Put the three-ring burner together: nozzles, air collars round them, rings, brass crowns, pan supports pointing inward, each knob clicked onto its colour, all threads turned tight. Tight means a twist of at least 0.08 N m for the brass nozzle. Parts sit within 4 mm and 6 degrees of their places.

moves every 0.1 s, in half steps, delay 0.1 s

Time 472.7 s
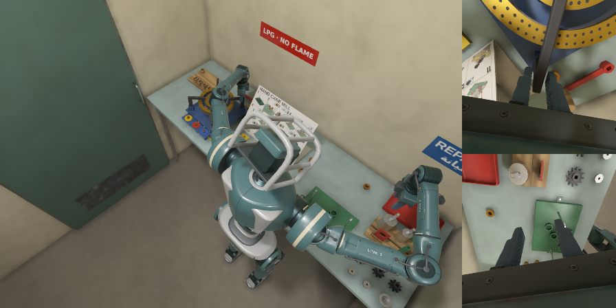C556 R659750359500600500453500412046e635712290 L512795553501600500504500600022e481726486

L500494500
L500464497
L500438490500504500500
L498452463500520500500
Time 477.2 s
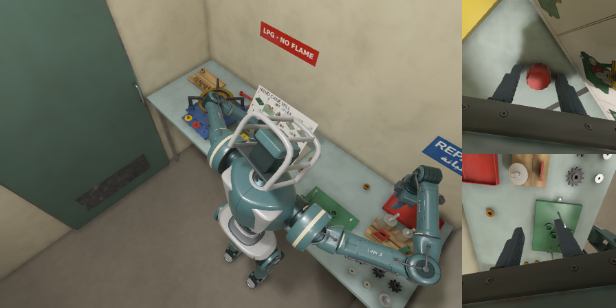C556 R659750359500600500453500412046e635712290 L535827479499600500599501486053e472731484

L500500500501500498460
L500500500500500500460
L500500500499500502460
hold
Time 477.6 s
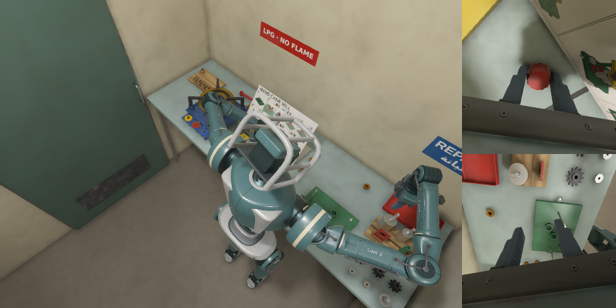C556 R659750359500600500453500412046e635712290 L535827479500600500599500486034e472731484

hold
L500498500
L500482500501508498500
L500462500501518498500
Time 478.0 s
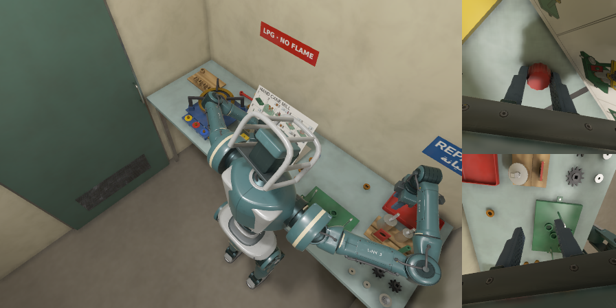C556 R659750359500600500453500412046e635712290 L535826479500600500599500484034e471731484

L500450500500536500500e484474498
L500450500499556502500
L502454501500562500500
L500460500500558500500
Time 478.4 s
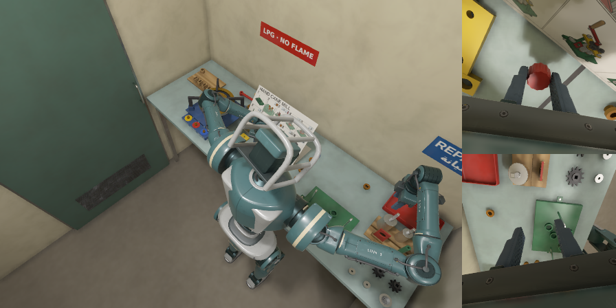C556 R659750359500600500453500412046e635712290 L535815480500600500586500449034e468726483

L500466500500548500500
L500472500500538500500
L500484500500524500500
L500494500
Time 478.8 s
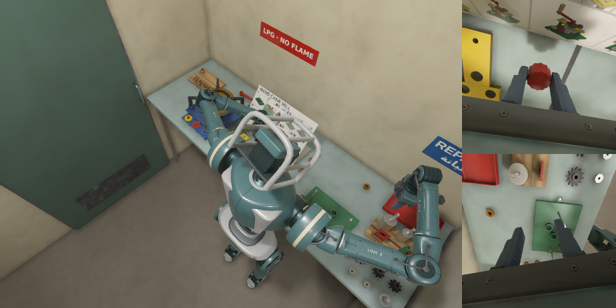C556 R659750359500600500453500412046e635712290 L535809479501600500568500426034e465724482

hold
hold
hold
B494503508
B482509523
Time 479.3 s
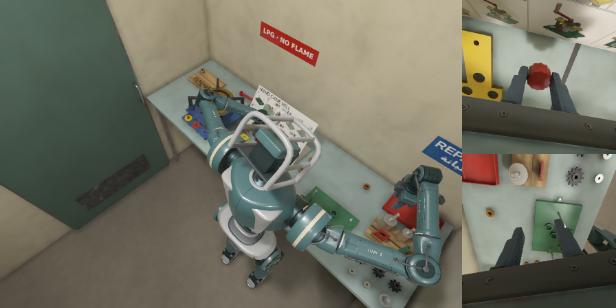C556 R659750359500600500453500412046e635712290 L535809479500600500567500426034e463724482

B468516540
L493500500 B457520553
B452522560
B454521558
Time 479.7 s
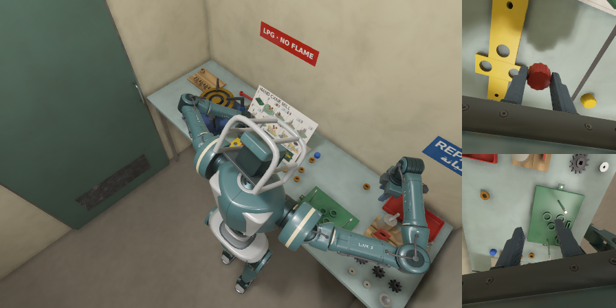C556 R641750372500600500465500406046e625712303 L502809475500600500577500436034e427724465

B462518548
B473513533
B488506516
B504503510
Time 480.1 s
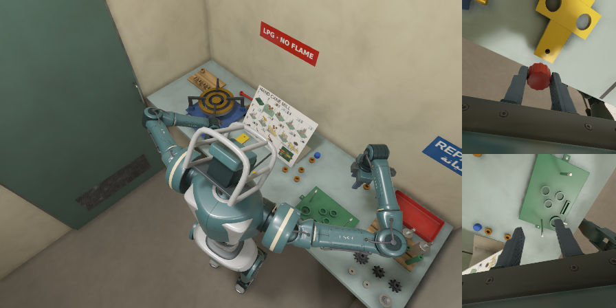C556 R621749382500600500478500402046e617712310 L470809466501600500584499446034e402724450

B518509521
B529518539
B536525553
L495504504498500499500 B539528559
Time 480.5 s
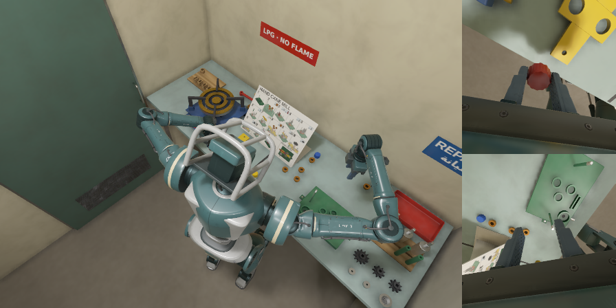C556 R619750404500600500487500401046e620712338 L461808475500600500589500454034e392724454

L500500500 B537527557
B531523548
B522516534
B510507516
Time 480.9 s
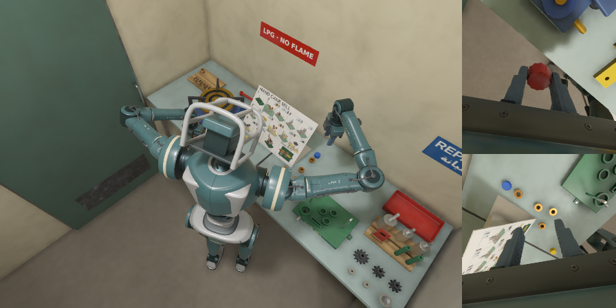C556 R605750445500600499503499400046e618712375 L438809488501600500595499469034e375724456

hold
hold
hold
hold
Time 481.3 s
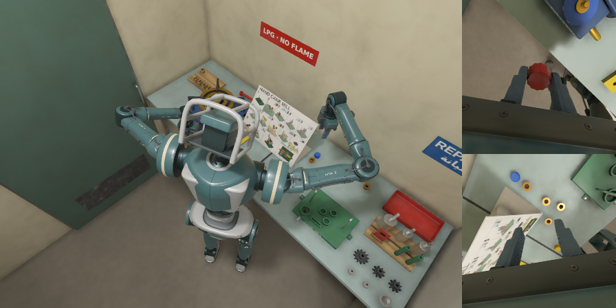C556 R604750447500600500504500400046e618712376 L436808488501600500595500470034e374724456

hold
hold
L503492530500516500500
L504486564500536500500
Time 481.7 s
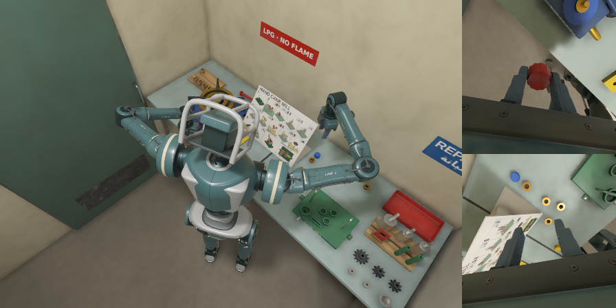C556 R604750447500600500504500400046e618712376 L436808489501600500595499469034e375724457

L508480592499552502500
L509476610500562503500
L510480613502562501500
L508492602502558501500
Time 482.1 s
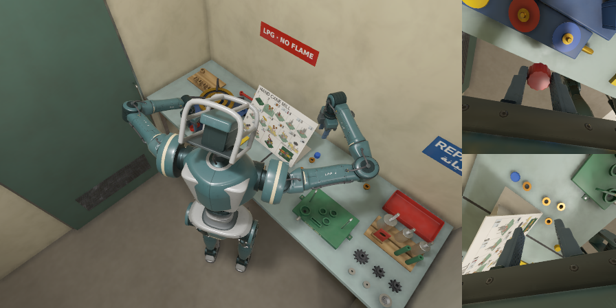C556 R604750447500600500504500400046e618712376 L438804511500600499575499433034e386723466

L505520572502542501500
L503540540502524501500
L499532514e516508509
hold
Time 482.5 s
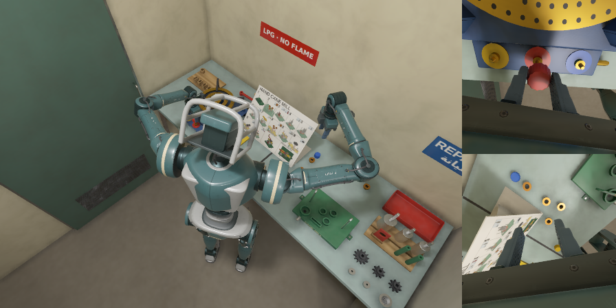C556 R604750448500600500504500400046e618712376 L439808524500600499554500416034e394726471

L500500500501500498500
hold
hold
L500506500
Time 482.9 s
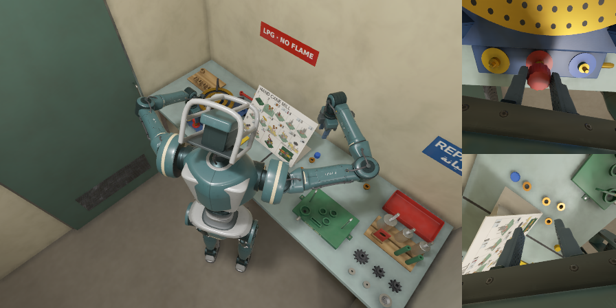C556 R604750447500600500504500400046e618712376 L439809524500600500554500416034e394726471

L501514498
L501516498
L500518500
L500518500
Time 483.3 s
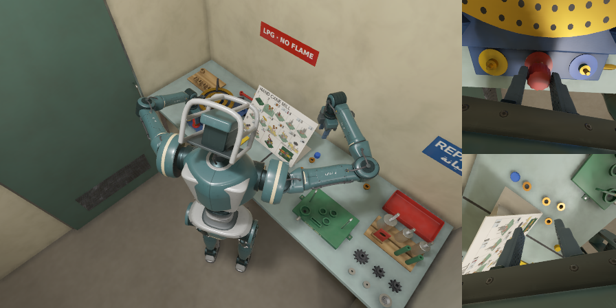C556 R604750447500600500504500400046e618712376 L439812524500600500554500416034e394728472

L501516498
L500514500
L500512500
hold
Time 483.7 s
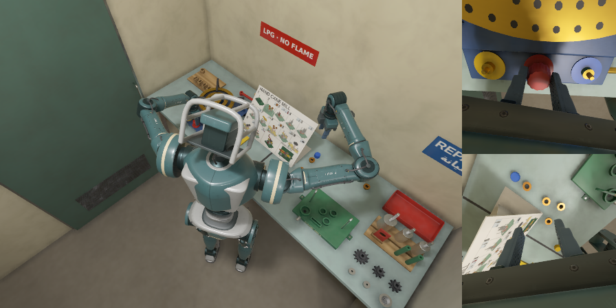C556 R604750447500600500504500400046e618712376 L439815524500600500554500416034e395729472

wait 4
L501500498
hold
hold
L501504498
L501510498
L501514498
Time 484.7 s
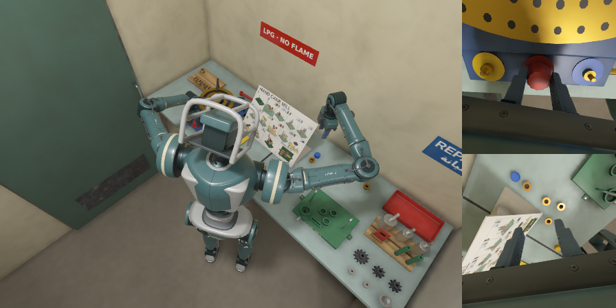C556 R604750447500600500504500400046e618712376 L439816524500600500554500416034e395729472

L501518498
L501522498
L501524498
L502524497
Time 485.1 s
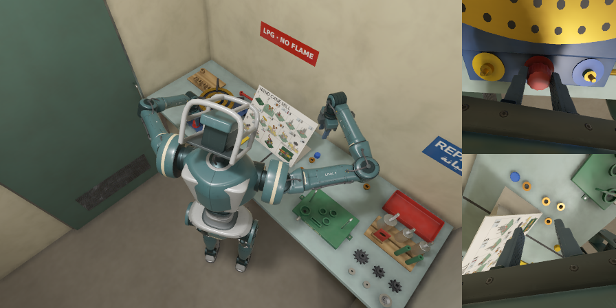C556 R604750447500600500504500400046e618712376 L439816524500600500555500416034e395730472

hold
L502526497
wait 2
L502518497
L502510497
L502504497
